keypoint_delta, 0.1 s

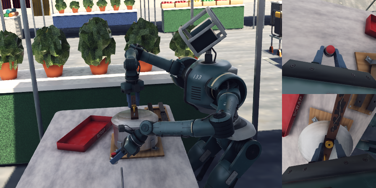R -67 593 1737, 1 100 1, 86 -1 51, 34. L -151 713 1386, -74 67 7, 9 0 100, 31. Base. Camera 793, -1 30 96, 100 5 0

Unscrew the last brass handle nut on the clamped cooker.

R501500501528500517470500482 L500500500497499469503499531
